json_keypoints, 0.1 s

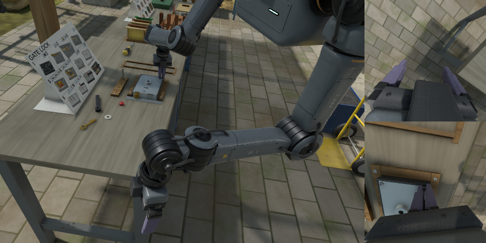R 177 -587 48, 0 0 -100, -99 11 0, 8. L 440 252 179, 18 0 -98, 0 -100 0, 94. Base. Camera 507 589 761, -29 -71 -64, -95 30 10
{"right": {"points": [176.4, -586.9, 168.2, 190.7, -588.8, 48.3, 162.9, -585.6, 48.1]}, "left": {"points": [419.3, 252.6, 297.0, 440.5, 195.3, 179.0, 440.5, 309.3, 178.7]}, "base": [0.0, 0.0, 0.000]}

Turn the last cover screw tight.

{"right": {"points": [176.8, -587.9, 169.4, 197.4, -593.4, 49.3, 156.1, -581.3, 49.4]}, "left": {"points": [419.2, 253.0, 296.9, 440.2, 195.7, 178.9, 440.2, 309.7, 178.6]}, "base": [0.0, -0.2, 0.000]}
